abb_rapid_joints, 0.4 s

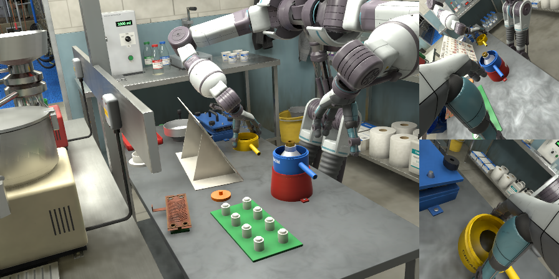R joints 92 34 -126 124 94 -75 -116, 281 -142 34, -1 0 -100, -92 -38 1, 119, tips 21 -17 150, 30 133 152, 6 133 153. L joints 117 93 -109 84 125 -97 -108, 425 682 305, 1 0 -100, 17 99 0, 119, tips 21 22 147, 30 -137 149, 5 -138 150. Torso joints 543. Base. Camera 1121 1533 716, -35 -88 -34, -91 40 -9
T_ROB_R: MoveAbsJ [91.9,34.5,-126.0,123.8,94.1,-74.7,-116.3], vmax, fine, tool0;
T_ROB_R: g_MoveTo 119.0;
T_ROB_R: Set_thumb [21.2,-17.0,149.8];
T_ROB_R: Set_index [29.9,133.4,151.9];
T_ROB_R: Set_middle [6.0,132.6,153.3];
T_ROB_L: MoveAbsJ [116.6,93.3,-109.0,84.4,125.0,-96.5,-108.0], vmax, fine, tool0;
T_ROB_L: g_MoveTo 119.0;
T_ROB_L: Set_thumb [21.4,21.9,147.4];
T_ROB_L: Set_index [29.6,-137.4,149.3];
T_ROB_L: Set_middle [5.5,-138.1,150.0];
Set_torso [543.1];
Set_base [0.0,0.0,0.0];

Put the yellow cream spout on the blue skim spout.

T_ROB_R: g_MoveTo 116.2;
T_ROB_R: Set_thumb [21.1,-18.2,149.4];
T_ROB_R: Set_index [29.9,130.9,152.7];
T_ROB_R: Set_middle [6.0,124.9,154.4];
T_ROB_L: MoveAbsJ [116.6,93.2,-109.0,84.4,125.0,-96.5,-108.0], vmax, fine, tool0;
T_ROB_L: Set_thumb [21.4,22.2,147.7];
T_ROB_L: Set_index [29.7,-137.3,149.3];
